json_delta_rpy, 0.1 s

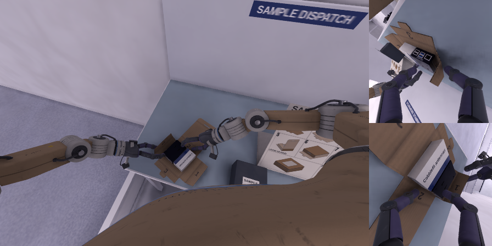R 323 -123 37, 22 66 -72, 23 68 70, 48, tips 0 -32 146, 0 33 147. L 342 13 45, -12 -84 -54, 80 24 -55, 58, tips 0 37 146, 0 -37 147. Base. Head -18 57. Camera 81 -22 643, 52 -17 -84, -31 -95 0

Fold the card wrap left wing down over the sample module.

{"right": {"grip": 0.51}, "left": {"position": {"x": -4.7, "y": -2.2, "z": 4.1}}}
